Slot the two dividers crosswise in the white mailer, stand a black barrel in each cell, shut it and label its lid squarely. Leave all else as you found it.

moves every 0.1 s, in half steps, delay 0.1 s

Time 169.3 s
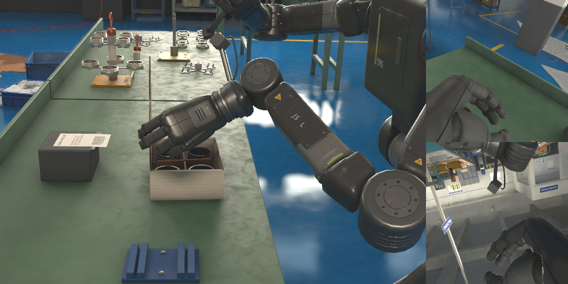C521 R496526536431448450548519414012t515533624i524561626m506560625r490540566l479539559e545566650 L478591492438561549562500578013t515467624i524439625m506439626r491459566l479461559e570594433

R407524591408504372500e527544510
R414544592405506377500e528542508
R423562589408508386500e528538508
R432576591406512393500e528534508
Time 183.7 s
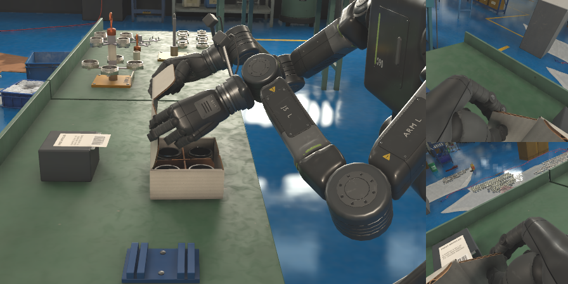C521 R474594567444562445429498571000t515539623i524550623m507557624r490540563l479539557e555599636 L480593508434562543555502583000t515459623i525449624m506440623r490460563l479461557e562598447

R511496494501522501500t504532484m495483492r500500497l501501498 L510498507497478500500t506469483i497517492l500500498
R511496494501520501500r499500497l500500498 L509498506497478500500m500513494r500500497l500500498
R516498490503512503500 L513498510496486501500
R524498484506498506500i496485493m495484491r500501497l500500498 L521500518493502504500t506468483i497518492r500499497l500499498
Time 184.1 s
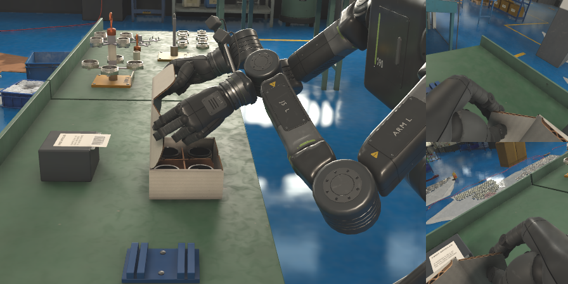C521 R475593566436562455441497580000t515540623i523551624m510556624r490540560l479540554e553602630 L481593509428562532542502591000t514459623i522449625m506440623r490460560l479461554e558599454

R527498479507488504500 L524500524493512504500
R523498480506486503500 L518500521494514503500i497520490m499511495l500499498
R513500484503490503500t502530484r499501498l500501499 L511498517496512501500t504472484i496523489m499510496r500499499
R506500489t502531483m496489494 Lt503471484i495524488m499507497l500499499
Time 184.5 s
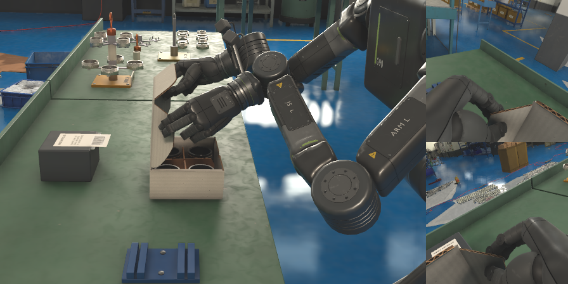C521 R479593564435562455438492578000t518540623i528551625m509553622r490541557l479540552e554602630 L485593512428561531545507589000t516457623i523445626m507444622r490459557l479460552e559600454

R504498490500496500500i491484492m497491495r499501499
R504498490 Lm499505498r499499499
Rt502531483i492483491m500491496r500501499l500501499
Ri495481490
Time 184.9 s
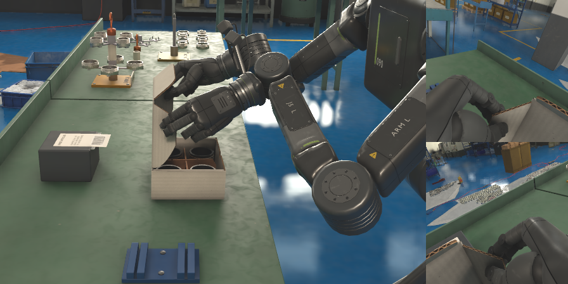C521 R480594564436562454437492577000t517540623i524553625m506552622r490542556l478541551e554603630 L485593512428562532547508588000t517457623i524446626m506445621r490458557l478459551e559600454

hold
R504498493500496500500t502526487i496485493m500494497 L501498507t500474487i495519492m500502500r500499499
R504498490501494501500t501520491i497488495m501497499 L503498508500506500500t499480490i496516493m500499501e497494494
R506498489501490501500t500516493i498490496m501500500 L504496513499510501500t498485493i495513494m500497502
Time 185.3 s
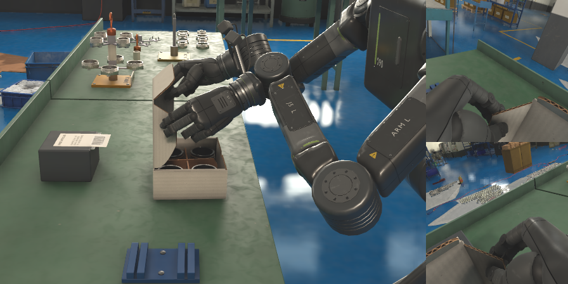C521 R480594563436562454437491577000t516540623i523553625m505552622r490543556l478542551e554603630 L485594513428562532547508588000t517457623i525446626m506445622r490457556l478459551e559600454

R507496484501488501500t499512495i499490496m501502501 L507496516497514503500t496488495i494512495m500496502
R508496480501486501500t499510496i499491496m501503501 L507496518497514503500t497491497i497512496
R511498474501486501500t498508497i499491497m500503502 L509498525499512501500t497495498i498513496m500501499
R515502470501488501500t497506498i499491497m500499500 L510500532499510501500i498512496m500501499
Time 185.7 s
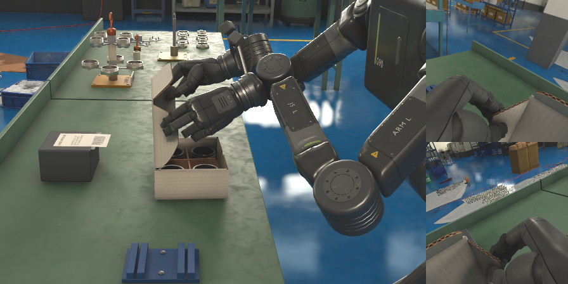C521 R481593562438561451433490573000t517540623i523555626m506553623r490543556l478542551e555602632 L486593514430562535552510585001t516458623i524443627m506441624r490457556l478459551e559599452

R521506470i499491497e499504493 L516506532t496493497
R528510472t495506498m500498499e501506493 L523510531500508500500t494492497i499512496
R527512473t498508497i499489497 L523512528t493493497m500499500
R523512474m500501500 L518510527t498491496i499514495
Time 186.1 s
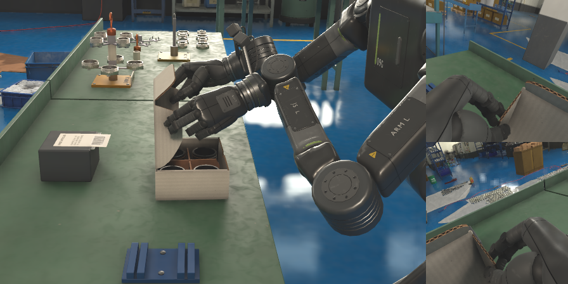C521 R484594560438561451432488572003t518539624i524560627m506553623r490543556l478542551e555603631 L488594517429561536552512584005t518461624i524440628m506442623r490457556l478459551e559600454

L510508524
R507508479
Rt496506498 Lt497493497i497517495
L503504520
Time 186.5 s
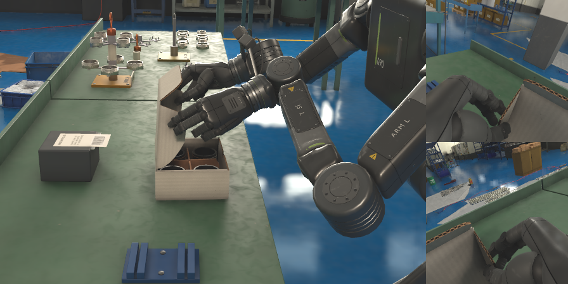C521 R486595559437561451432488572004t520540624i525563628m506554624r490543556l478542551e556604631 L490595518429561535552512585005t520459623i525436628m506441623r490457556l478459551e560601455

hold
hold
R504506473 L502504524
R506508469 L503506528
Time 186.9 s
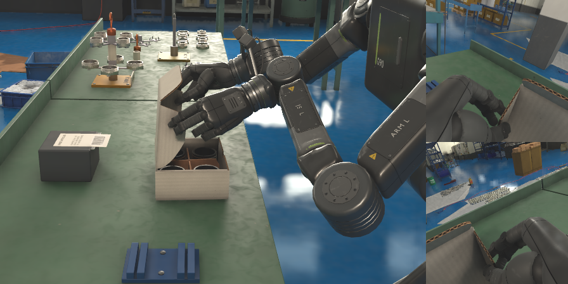C521 R486595559437561451432488572004t520540624i525564628m506554624r490543556l478542551e556604631 L491595518429561535552512585006t520459623i525436628m506441623r490457556l478459551e560601455

R515514470 L510512527
R525522474501490496500 L520518523e506506500
R535532479503492494500 L530528521e511510497
R538540481501496493500 L534534520e517514497
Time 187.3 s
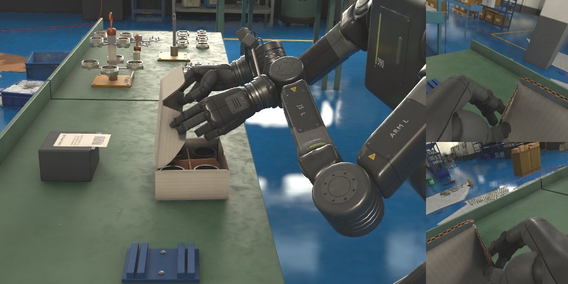C521 R489595558436560452433487573007t520540624i526568629m506555624r490543556l478542551e557605629 L493595520428560535552512585007t520459623i525432629m506441623r490457556l478459551e560602456

R534544483503502492500 L533540518e523516494
R524544484504506490500 L527544515e524516490
R516542493504506490500 L523544506e527512482
R511538503503504492500 L518540496500510494500
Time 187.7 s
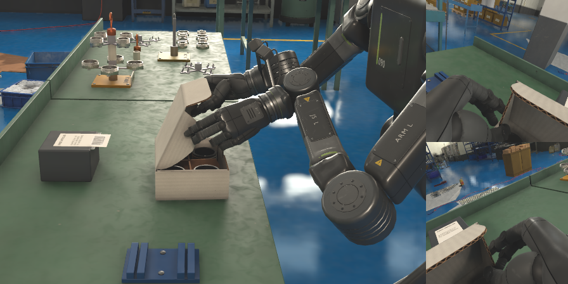C521 R496601558434562457438488577007t518539624i527567629m506554623r490543556l478542551e560609627 L500601521428560536552512584009t518461624i526432629m506441623r490457556l478459551e564605455

R507530510501502493500t500508497i496484496 L513532490
R504524513501500493500 L507522490t501490497i497517496
R499516507t503510496i497489496 L503514494
R499510501501498496500
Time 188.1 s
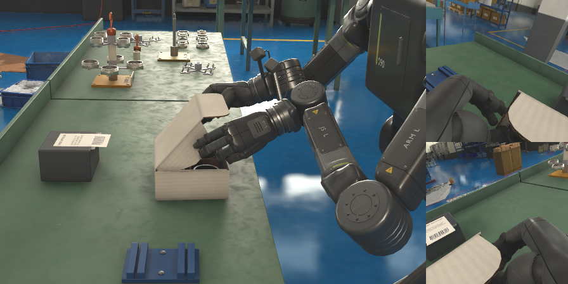C521 R498606561434564461441489580004t515538624i526560628m506554623r490543555l478542551e563611628 L503606518430560537554512583008t516463624i526438628m506441623r490457556l478459551e569607450

hold
Lt502488496i495513496
Lt501491497i496509497
L500504500t500497499i499503499
R497504497t503507498 L501502499t500501500i501499500
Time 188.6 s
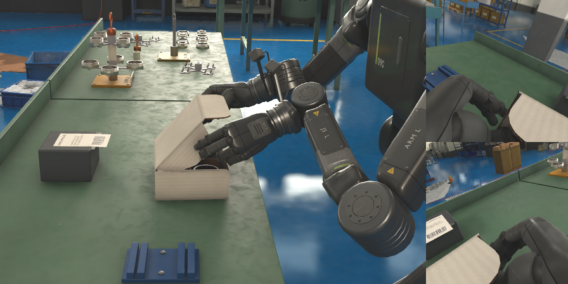C521 R498607561435565461441489580003t515539623i526560627m506554623r490543556l478542551e564611628 L503607518430560538555512583009t517464625i526439628m506441623r490457556l478459551e570607449

L503500497t500502500i501499500m500498500
L504498499t500502500i500498500m500497500
Ri497491498 Lt500502500i500498500m500496500
Lt499505500i499494499m500494501r500501501l500501501
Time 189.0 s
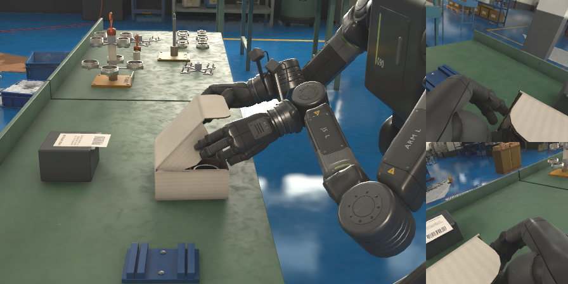C521 R498607561435565461441489580003t515539623i526560627m506554623r490543555l478542551e564611628 L504607518431562538556511582014t517467625i527436628m506439623r490457556l478459551e570606449

L499498499t499510500i498489498m500488502r500501502l501502503
L501498499t499514500i498487498m500483502r500502506l501502505
L516498499t499517499i498486498m500480501r500501504l500501503
L534496497t499515499i499488499m501483500r500501506l500500502
